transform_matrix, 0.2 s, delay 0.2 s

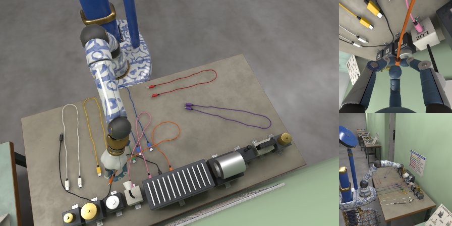R 661 -134 144, 39 -38 -84, 91 32 27, 13, tips 0 -7 146, 10 13 142, 17 -10 95. Base. Camera 858 11 1086, -37 15 -92, 33 94 2
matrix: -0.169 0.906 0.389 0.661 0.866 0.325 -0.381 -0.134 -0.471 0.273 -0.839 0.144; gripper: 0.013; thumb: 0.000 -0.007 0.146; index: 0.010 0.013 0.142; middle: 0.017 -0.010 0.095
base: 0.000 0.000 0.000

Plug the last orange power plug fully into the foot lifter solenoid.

matrix: -0.169 0.906 0.388 0.662 0.866 0.325 -0.381 -0.135 -0.471 0.272 -0.839 0.144; gripper: 0.000; thumb: 0.000 0.005 0.138; index: -0.003 -0.004 0.132; middle: 0.017 -0.011 0.095
base: -0.001 -0.044 0.000
